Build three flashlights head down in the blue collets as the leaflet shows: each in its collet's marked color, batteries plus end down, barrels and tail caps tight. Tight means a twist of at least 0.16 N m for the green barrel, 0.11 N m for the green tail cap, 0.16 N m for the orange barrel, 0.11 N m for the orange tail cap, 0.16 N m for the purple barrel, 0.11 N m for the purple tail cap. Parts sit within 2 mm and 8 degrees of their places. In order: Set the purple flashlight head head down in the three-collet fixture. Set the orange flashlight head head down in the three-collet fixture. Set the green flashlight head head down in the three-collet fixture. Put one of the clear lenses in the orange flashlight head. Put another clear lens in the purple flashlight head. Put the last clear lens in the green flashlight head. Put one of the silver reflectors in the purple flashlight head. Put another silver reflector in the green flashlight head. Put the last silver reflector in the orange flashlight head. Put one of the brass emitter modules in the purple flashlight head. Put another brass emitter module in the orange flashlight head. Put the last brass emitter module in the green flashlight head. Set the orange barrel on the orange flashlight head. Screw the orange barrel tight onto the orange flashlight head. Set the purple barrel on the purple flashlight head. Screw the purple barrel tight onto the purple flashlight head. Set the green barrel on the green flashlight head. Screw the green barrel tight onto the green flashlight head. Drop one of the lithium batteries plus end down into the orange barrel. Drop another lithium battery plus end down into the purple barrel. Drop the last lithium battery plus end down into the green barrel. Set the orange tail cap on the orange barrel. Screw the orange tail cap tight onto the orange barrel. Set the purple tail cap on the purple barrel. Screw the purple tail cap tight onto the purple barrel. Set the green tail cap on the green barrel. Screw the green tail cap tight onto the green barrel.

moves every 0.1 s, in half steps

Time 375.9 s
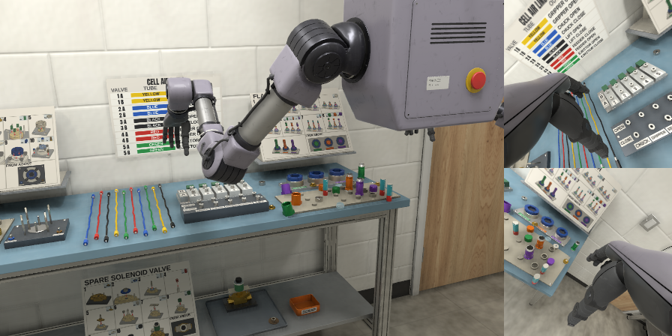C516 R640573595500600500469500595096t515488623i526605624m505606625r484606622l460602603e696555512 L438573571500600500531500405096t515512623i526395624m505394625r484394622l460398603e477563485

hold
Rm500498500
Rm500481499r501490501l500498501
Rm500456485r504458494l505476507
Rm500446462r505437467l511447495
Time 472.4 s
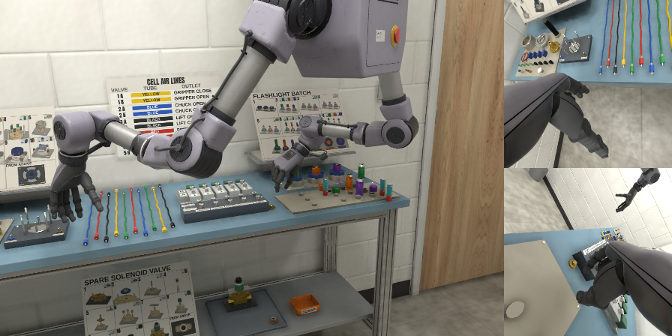C516 R519618595473595517428491431022t515521624i523572626m505543574r489540566l473538559e605560553 L388593487532593481578463449096t515512623i526395624m505394625r484394622l460398603e465548451

R476508468501430507500
R477510469501430507500
R474510472500430508500
R474510472498432507500
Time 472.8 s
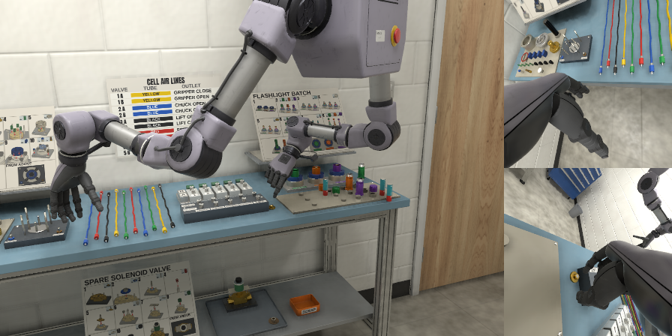C516 R514619589463593505464491407022t515521624i523572626m505543574r489540566l473538559e593562557 L388593487532593481578463449096t515512623i526395624m505394625r484394622l460398603e465548451

R475508474498436507500
R484512480498452504500
R491516487499470501500
R497514494
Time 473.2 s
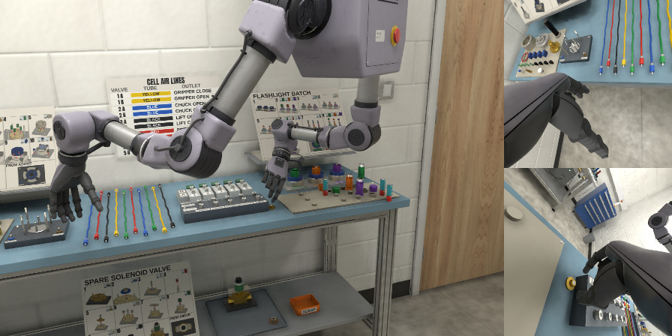C516 R510622584459591488504489401022t515521624i523572626m505543574r489540566l473538559e579563559 L388593487532593481578463449096t515512623i526395624m505394625r484394622l460398603e465548450

R499504499500496500500
R500500500
hold
R500502500t500501500i500499500
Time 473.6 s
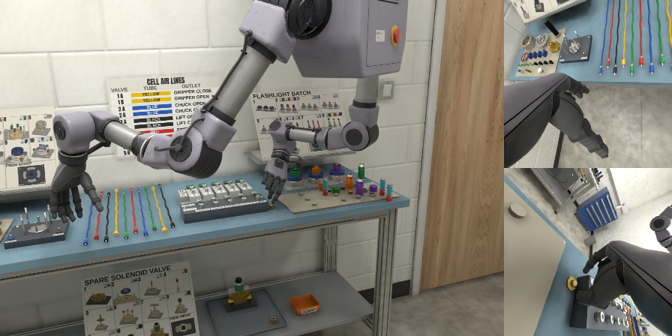C516 R509623583460591488506489401022t515521624i523572626m505543574r489540566l473538559e578563559 L388593487532593481578463449096t515512623i526395624m505394625r484394622l460398603e465548450

R500510500t500505500i500495500
R501520501
R503526500499500499500t500504500i500495500
R503524500t500504500i500495500
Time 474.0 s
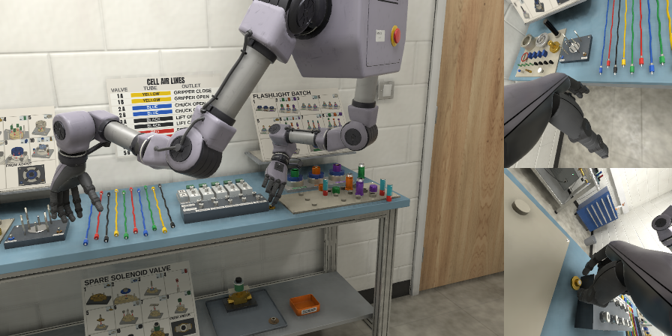C516 R510626583460591487506489401014t515526624i522567626m505543574r489540566l473538559e578563559 L388593487532593481578463449096t515512623i526395624m505394625r484394622l460398603e465548450

R500516500t500504500i500495500
Rt500504500i500495500
Rt500504500i500495500
Rt500504500i500495500
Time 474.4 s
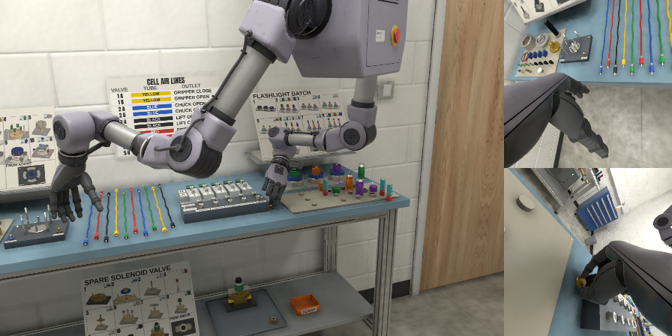C516 R510628584460591487506489401007t515530624i522561626m505543574r489540566l473538559e577563560 L388593487532593481578463449096t515512623i526395624m505394625r484394622l460398603e465548450

Rt500504500i500494500
Rt500504500i499494500
Ri500499499
R501500501t501504499i500494498
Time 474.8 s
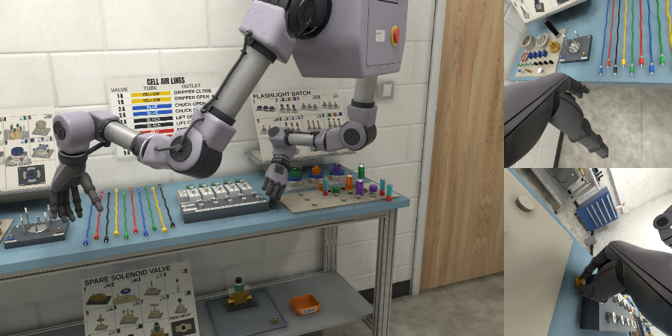C516 R510628583460591487506489401003t515533625i521558627m505543574r489540566l473538559e577563560 L388593487532593481578463449096t515512623i526395624m505394625r484394622l460398603e465548450

R513498505t501509497i499490496m500500497r500500497l500500498
R527494508
R542488518500502500500t501506498i499493497m500500497r500500497l500500497
R549482529500504500500t502503499i500495498m500500497r500500497
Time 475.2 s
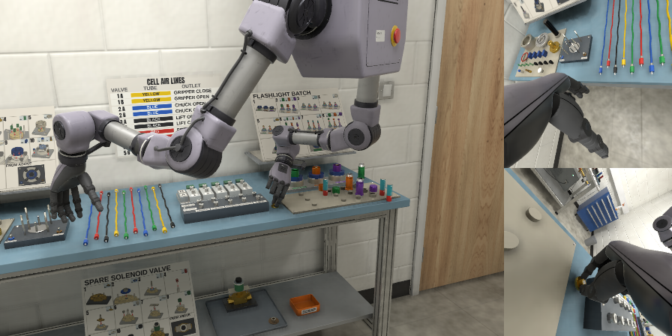C516 R514627585460591487505489401002t514533624i521557626m505543571r489540563l473538557e582563561 L388593487532593481578463449096t515512623i526395624m505394625r484394622l460398603e465548450

R546472555500514500500t502504499m500500497l500500498
R538462579500522500500r500501498l500501498
R533454595500526500500
R532450593499526501500
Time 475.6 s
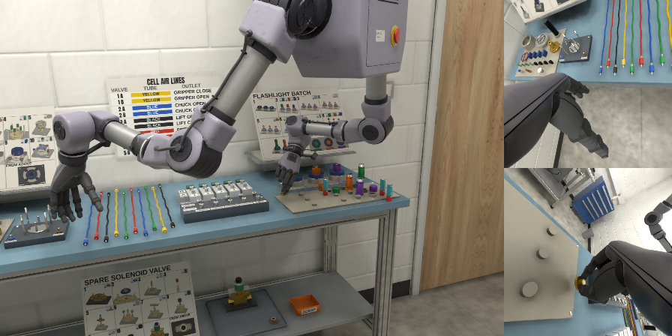C516 R523620600459591493492489401003t515533624i521557626m505543568r488541560l473538554e595559573 L388593487532593481578463449096t515512623i526395624m505394625r484394622l460398603e465548450

R532448590499526501500t501506498i499494498m500501499
R531450589501526501500t501507498i499493498m500501498r500501499l500501499
R531454592501526501500t501508498i499492497m500501498r500501498
R531464594500528500500t502508498i499491497m500500497r500501498l500501498
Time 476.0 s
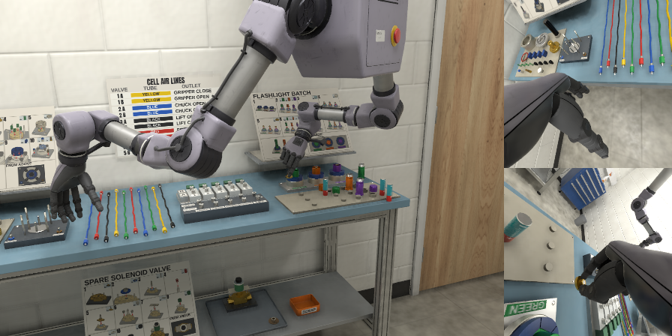C516 R528610616458591500476489403003t514533624i521557626m505544567r488542559l473539554e608550589 L388593487532593481578463449096t515512623i526395624m505394625r484394622l460398603e465548450

R532478596500528500500m500500497r500501498
R532490593501528501500t502506499i499494498
R523506566500520503500t502505499m500500501r500499500
R514514539500512500500t502504499i500495498m500500503r500499502l500499501
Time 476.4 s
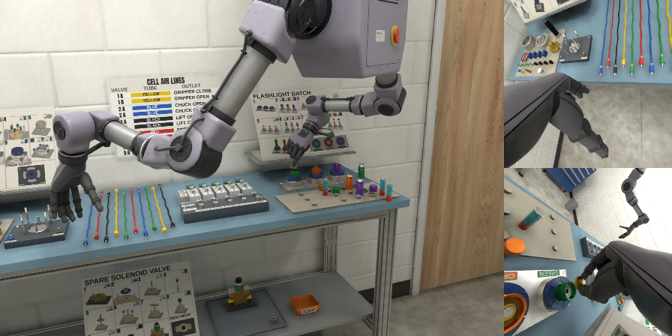C516 R535607637459591508457489410003t515533624i521557626m505544564r488543557l472540552e612542598 L388593487532593481578463449096t515512623i526395624m505394625r484394622l460398603e465548450

R502512514500504500500l500499502
Rt501505499m500500502r500499502
hold
hold
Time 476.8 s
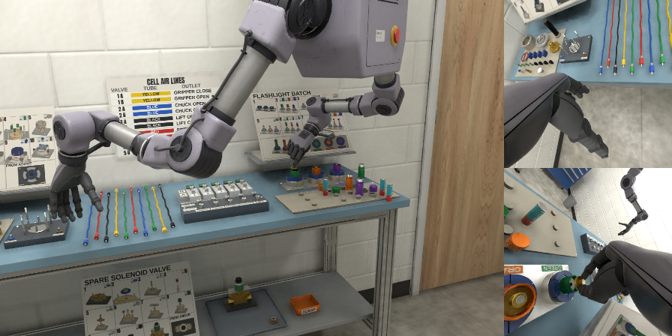C516 R535608639459591509456489411003t515533624i521557626m505544567r488541560l473539554e611542599 L388593487532593481578463449096t515512623i526395624m505394625r484394622l460398603e465548450

R501502499501500501500
R504504499500500503500
R504506499498500504500
R503506500
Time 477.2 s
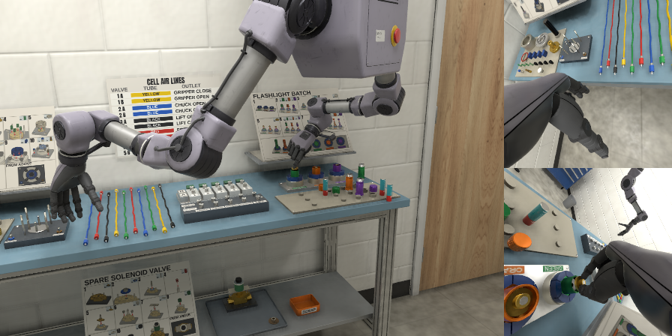C516 R536609639458590509456488411003t515533624i521557626m505544567r488541560l473539554e612542599 L388593487532593481578463449096t515512623i526395624m505394625r484394622l460398603e465548450

R500506500
R500504500
R500508500
R500510500
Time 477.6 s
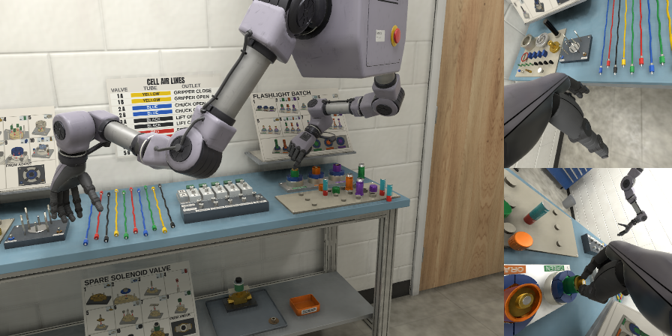C516 R536610639457590509456487411003t515533624i521557626m505544567r488541560l473539554e611542598 L388593487532593481578463449096t515512623i526395624m505394625r484394622l460398603e465548450

hold
hold
hold
Rt501502499i500497499
R500500500500498500500t500499500i500499500
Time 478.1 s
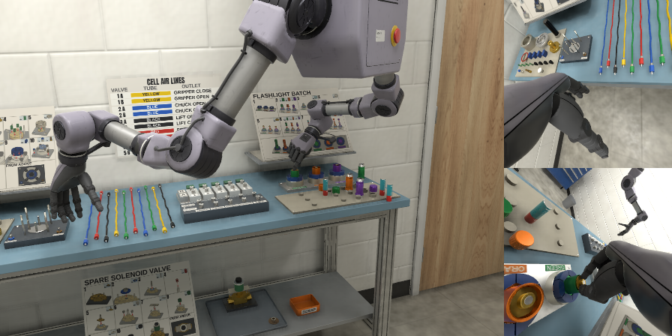C516 R536611639457590509456487411003t515533624i521557626m505544567r488541560l473539554e611543598 L388593487532593481578463449096t515512623i526395624m505394625r484394622l460398603e465548450

Ri500501500
R500500500500500500500t500499500
R500500500500502500500t500498500i500502500
Ri500502500
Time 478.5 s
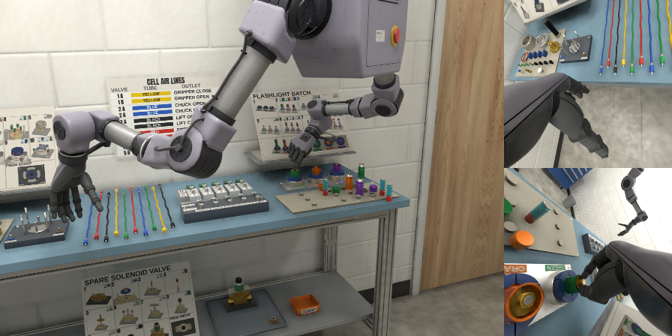C516 R536611639457590509456487411004t514532624i521558626m505544567r488541560l473539554e611543598 L388593487532593481578463449096t515512623i526395624m505394625r484394622l460398603e465548450

Rt500493500i500506500
R503498500t500489501i501512500m500499503r500499503l500499503
R510490496500500497500t501484501i502516500m500499505r500499504l500499504
R522482491499502493500t501481500i501512500m500500505r500500504l500499504
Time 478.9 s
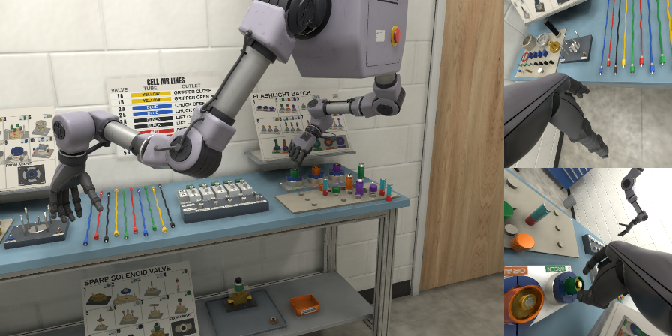C516 R537609638458590509456488411023t515520625i523572625m505543571r489540563l473538557e612542598 L388593487532593481578463449096t515512623i526395624m505394625r484394622l460398603e465548450

R552482476498506486500t501489499i501508500m500500504r500500503
R583488463494510479500t500498500r500500502
R603494456492510474500l500500501
R605496454491510473500t500503500
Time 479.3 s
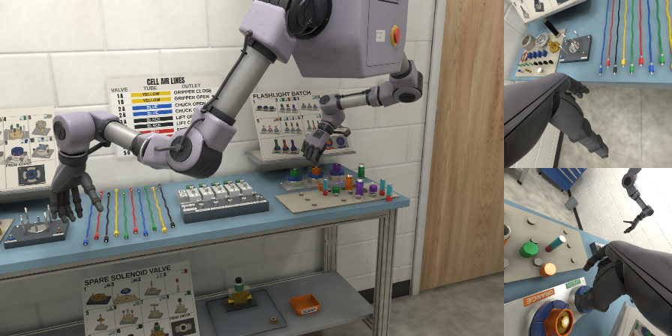C516 R555607631473596508448492415031t515514624i523578625m505543574r489540566l473538559e628531599 L388593487532593481578463449096t515512623i526395624m505394625r484394622l460398603e465548450

R605494454493510471500
R603494456491512473500t500501500
R606494456491512473500
R596498460490510474500
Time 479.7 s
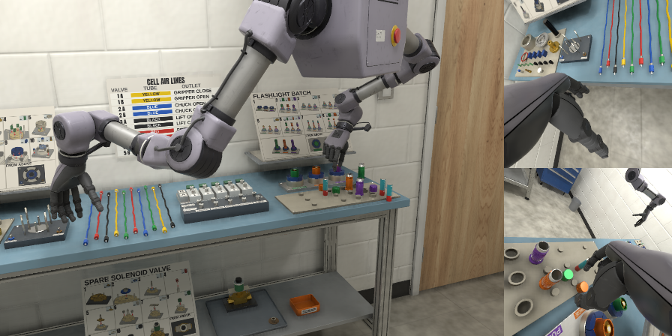C516 R577606621493600504441499420030t515515624i523578625m505543574r489540566l473538559e640508605 L388593487532593481578463449096t515512623i526395624m505394625r484394622l460398603e465548450

R572504469491506481500
R543512482495504488500
R519510491
hold
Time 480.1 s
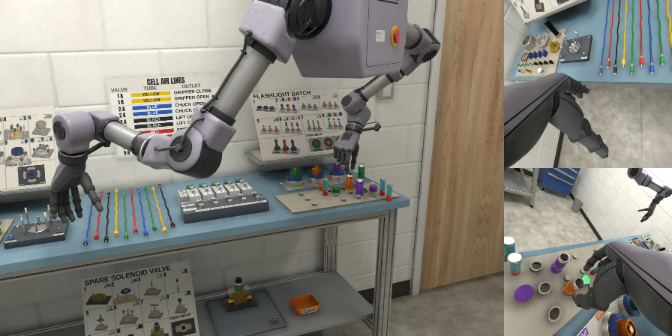C516 R585608618500600501438501421030t515515624i523578625m505543574r489540566l473538559e641499609 L388593487532593481578463449096t515512623i526395624m505394625r484394622l460398603e465548450

hold
hold
R500510500t500501500i500498500
R500518500t500505500i500495500
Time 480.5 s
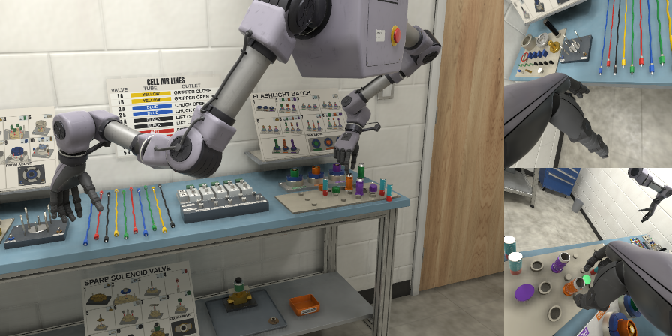C516 R585609618500600501439501421030t515516624i523577625m505543574r489540566l473538559e641500608 L388593487532593481578463449096t515512623i526395624m505394625r484394622l460398603e465548450

R500530497
R500532497t500504500i500495500
R499530499t500504500i500496500
R499524499499500499500i500496500
